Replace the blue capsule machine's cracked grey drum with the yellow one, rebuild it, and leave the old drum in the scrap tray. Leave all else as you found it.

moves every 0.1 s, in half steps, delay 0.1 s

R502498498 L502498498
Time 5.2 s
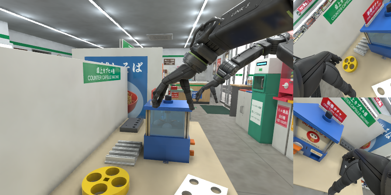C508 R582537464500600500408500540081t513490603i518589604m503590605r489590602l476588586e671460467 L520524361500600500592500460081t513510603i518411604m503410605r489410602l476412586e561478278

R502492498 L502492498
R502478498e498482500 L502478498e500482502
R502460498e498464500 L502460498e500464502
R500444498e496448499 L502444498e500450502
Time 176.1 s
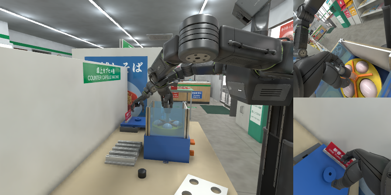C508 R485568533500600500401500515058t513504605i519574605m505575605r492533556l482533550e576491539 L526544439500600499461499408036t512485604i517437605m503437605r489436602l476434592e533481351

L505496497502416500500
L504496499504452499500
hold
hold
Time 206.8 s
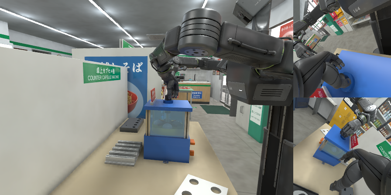C508 R539525501499600500460499408070t513498604i520580605m505580605r491534556l482533550e613482554 L531528441500600499437499422040t518489605i518436605m503436605r489436602l477434591e533478354

L441498471t491490500
L478500440t494492499e510504453
L522498429t499498500e519494433
L560498431e524490428
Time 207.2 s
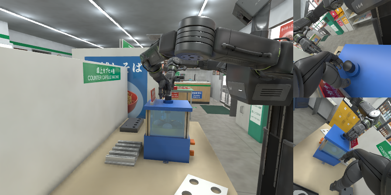C508 R539525501499600499460499408070t513498604i520580605m505580605r491534556l482533550e614481554 L521528440500600500438500422037t512485604i518435605m503436605r489435602l477434591e532480355

L575500439i501509500e525492434
L568500470t501501500i501510500m502509499
L549500509i500503500m501508499r502507499
L515502551i500499500m500502500r501507499
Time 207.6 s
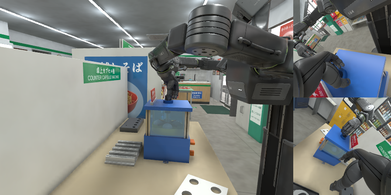C508 R539524501499600499460499408070t513498604i520580605m505580605r491534556l482533550e614481554 L531528432499600500438500422037t512485605i518436605m503435605r489431603l476433591e536478344

L481502576r500502500
L457500574i500499500m500499500
L445500553r500499500e484504562
L439498509
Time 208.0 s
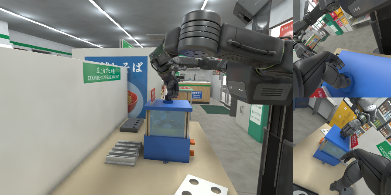C508 R539525501499600500460499408070t513498604i520580605m505580605r491534556l482533550e613481554 L531528441500600499438499422040t518489605i518436605m503437605r489436602l477434591e533478354

L441498471t491490500
L478500442
L524498429t499498500
L560498431
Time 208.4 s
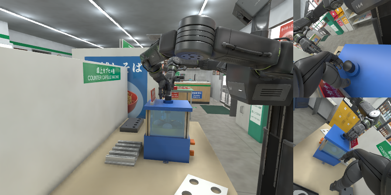C508 R539525501499600499460499408070t513498604i520580605m505580605r491534556l482533550e614482554 L521528440500600500438500422037t512485605i518435605m503436605r489436602l477434591e533480355

L575498439t501501500i501509500e525490434
L570500468i501512500m502507499
L558500505i501505500m503512499
L521500546i501500500m501503500r503508499
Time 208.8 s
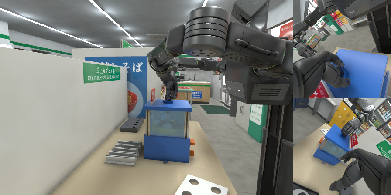C508 R539525502499600499460499408070t513498604i520580605m505580605r491534556l482533550e614481554 L531528433499600500438500421038t512485605i517436605m503433605r487429603l476433591e536478344

L484502574r501502500
L455502576i500498500m500499500e477502577
L443502555r500499500
L437498509
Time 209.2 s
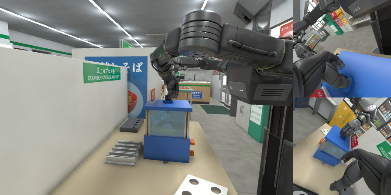C508 R539525501499600500460499408070t513498604i520580605m505580605r491534556l482533550e613481554 L531528441500600499438500422039t518488605i518436605m504437605r490436602l477434591e533479354

L437500470t486495500
L467500446t480495500
L516500438
L549498464t499500500e513490458
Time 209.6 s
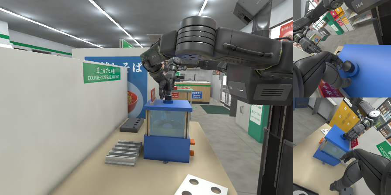C508 R539525501499600499460499408070t513498604i520580605m505580605r491534556l482533550e613481554 L521529440500600500438500422038t513485604i518434605m503436605r490435602l477434591e532480355

L557498492i503508500
R508494492502500500500 L536498512i502512500
L511500517500496500500
L493500515500460500500i500501500
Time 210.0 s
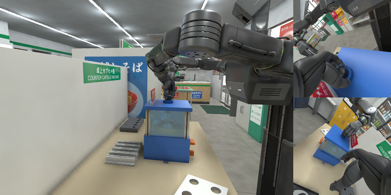C508 R539524501499600500460499408070t513498604i520580605m505580605r491534556l482533550e614481554 L528528437500600500438500422037t512485604i518436605m503435605r490435602l477434591e534479351

R498502502 L492502510500420500500i500498500e519460469
L498500502500390500500e532428458
L503496497502386500500
L507494495504418499500
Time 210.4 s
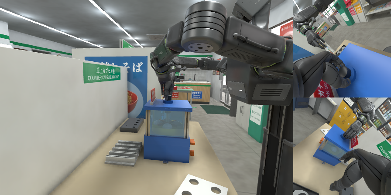C508 R538525501500600500460500408070t513498604i520580605m505580605r491534556l482533550e613481554 L526529440500600498470498405037t512486604i518436605m503436605r490435602l477434591e536473348

L505496497504456499500
L502498498
hold
hold
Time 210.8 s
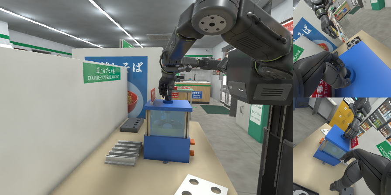C508 R539525501500600500460500408070t513498604i520580605m505580605r491534556l482533550e613481554 L527528440500600500506500400037t512486604i518436605m503436605r490435602l477434591e540464346

hold
hold
hold
L502500498
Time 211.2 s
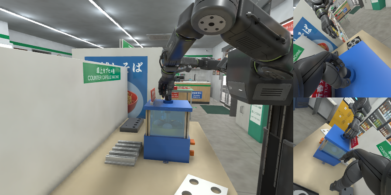C508 R539525501500600500460500408070t513498604i520580605m505580605r491534556l482533550e613481554 L527528439500600500506500400037t512486604i518436605m503436605r490435602l477434591e540464346

L502500498
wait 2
Lt500497500i500503500m500503500r500502500l500504500
Lt500495500i500505500m500505500r500505500l500506500
Li500505500m500505500l500506500
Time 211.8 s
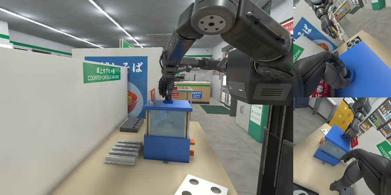C508 R539525501500600500460500408070t513498604i520580605m505580605r491534556l482533550e613481554 L527529440500600500506500400034t512484604i518438605m503438605r490436602l477436591e540464346

Lt500496500i500505500m500505500r500504500l500506500
Lt500496500i500505500m500505500r500504500l500505500
Lt500501500i500501500m500505500r500504500l500505500
Lt501485496i500508497m500504498r500506500
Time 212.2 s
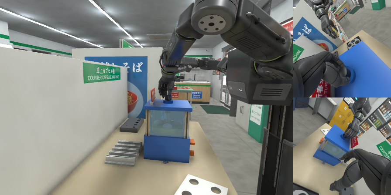C508 R539525501500600500460500408070t513498604i520580605m505580605r491534556l482533550e613481554 L527529440500600500506500400026t512481605i518442606m503443606r490442602l477443591e540464346

Lt503469489i499516495m500507497
Lt505458479i499522491m501511495
hold
L502498500500504502500t506458476i499525490m501514494
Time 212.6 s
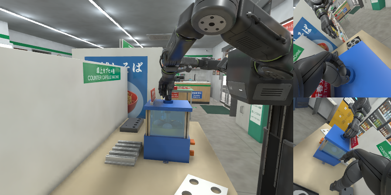C508 R539524501500600500460500408070t513498604i520580605m505580605r491534556l482533550e613481554 L527529439500600500506500400022t513477604i518443605m503442605r490447602l477446591e540464346

L502498500500530502500
L502498500500560500500i499525489
L500498500500584500500e471572518
L502498500500594498500
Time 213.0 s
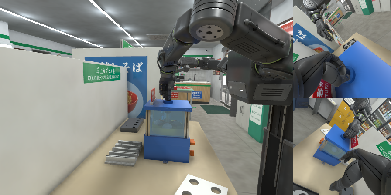C508 R539525501500600500460500408070t513498604i520580605m505580605r491534556l482533550e613481554 L527529439500600499486499401020t517476604i521444605m503443605r490447602l477446591e538468346

L506498501500598500500t499461476
L506498501502598500500t498462477i491520491m502515494e473546559
L508498502500598500500
L507496504500594498500e480508580
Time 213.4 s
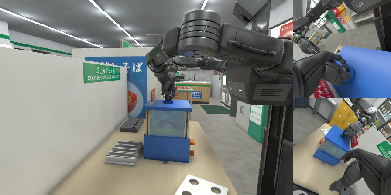C508 R539524501500600500460500408070t513498604i520580605m505580605r491534556l482533550e614481554 L526529439499600500436499423016t521474603i527448604m502443605r490447602l477446591e534478352

L508496502500568498500e489494561
Lt493463478i490520491m502515493
hold
hold
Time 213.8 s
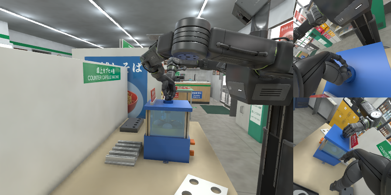C508 R539525501500600500460500408070t513498604i520580605m505580605r491534556l482533550e614481554 L526529439500600501414501449015t524474603i526448604m501445605r490447602l477446591e531479361

L506496499498504502500t490464478i492522490m503514493
hold
Lt490464478i494523489m504516492
L503496505t496480492i500513496m503510496
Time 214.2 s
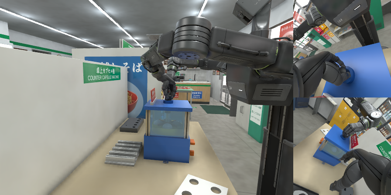C508 R539524500500600500460500408070t513498604i520580605m505580605r491534556l482533550e614481554 L527529438500600500413500451016t519473603i517446605m501443605r490448602l477446591e531478361

Lt505500500i505500500m499502500
L500494508t504500500i503497501m499501500r500499500l500499500
Lt502500499i502497500m499500499r500498500l500498500
L502486500t500500499i501497500m499499499r500497500l500497500
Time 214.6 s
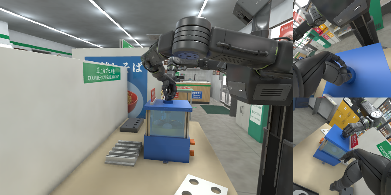C508 R539525501500600500460500408070t513498604i520580605m505580605r491534556l482533550e613481554 L527528439500600499413500451021t523477604i522445605m501443605r490447602l477445591e531478362

L502470498t499500499i501497500m499498500r500496500l500496500e505470503
L503450495500492500500t495508500i499491500m500492500r500490500l500490500e509456496
L501436488500480500500t491515501i498486501m501487501r500485500l500486500e515450479
L498444463500464500500t490519501i498483501m501485501r500487501l500486500e521464443
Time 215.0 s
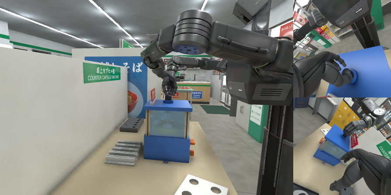C508 R539525501500600500460500408070t513498604i520580605m505580605r491534556l482533550e614481554 L527523439500600500414500449032t521482603i522438605m501437605r489440602l477437592e532475362

L494466425500448500500t494517501i497483500m502484500r500486500l501487498e532480401
L489490391502438500500i497490499m502490499r500487500l501491498e544502366
L487506372502434500500e559510355
L487514366500436500500m501499500e570516358
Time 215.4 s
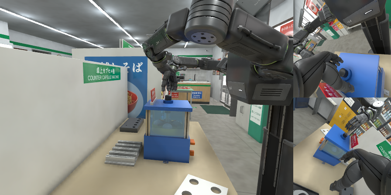C508 R539525501500600500460500408070t513498604i520580605m505580605r491534556l482533550e613481554 L526518427500600500433500426069t513502605i518420605m503420605r489421602l477421590e537470348

L487516366500436498500t499500500l499498499e583518367
L487518366498436498500
L487518366500434500500
L487518366498434500500l500499500
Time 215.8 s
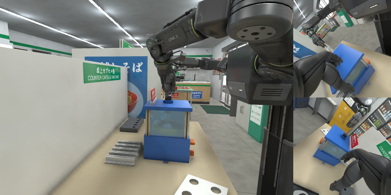C508 R539525501500600500460500408070t513498604i520580605m505580605r491534556l482533550e613481554 L523521404500600500465500406070t513502605i518419605m503420605r489419602l476419589e550473324

L486516368500436500500
L489514383498444500500
L492512408498454500500
L495508439498470500500
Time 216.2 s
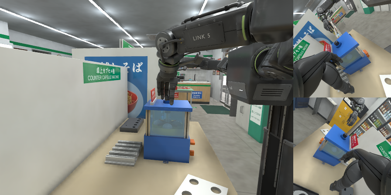C508 R539524500500600500460500408070t513498604i520580605m505580605r491534556l482533550e613481554 L521524383500600501501501400070t512502605i518419605m503420605r489419602l476418589e568480308

L497504469
hold
hold
hold
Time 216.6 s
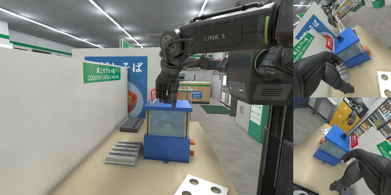C508 R539525501500600500460500408070t513498604i520580605m505580605r491534556l482533550e613481554 L520525377500600500511500401070t512502605i518419605m503420605r489419602l476418589e575484304

hold
hold
hold
L502498502
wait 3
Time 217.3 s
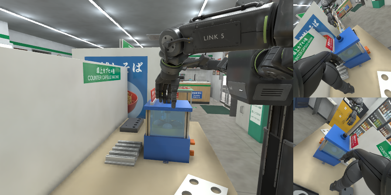C508 R539525501500600500460500408070t513498604i520580605m505580605r491534556l482533550e613481554 L520525378500600500511500401070t512502605i518419605m503420605r489419602l476418589e574483304

hold
hold
hold
hold
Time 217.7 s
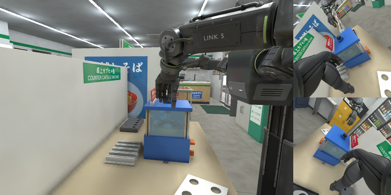C508 R539525501500600500460500408070t513498604i520580605m505580605r491534556l482533550e613481554 L520525378500600500511500401070t512502605i518419605m503420605r489419602l476418589e574483304

hold
hold
hold
hold
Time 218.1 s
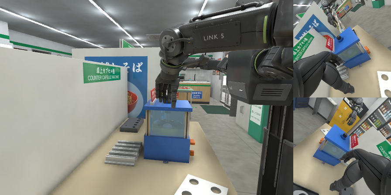C508 R539525501500600500460500408070t513498604i520580605m505580605r491534556l482533550e613481554 L520525378500600500511500401070t512502605i518419605m503420605r489419602l476418589e574483304

done
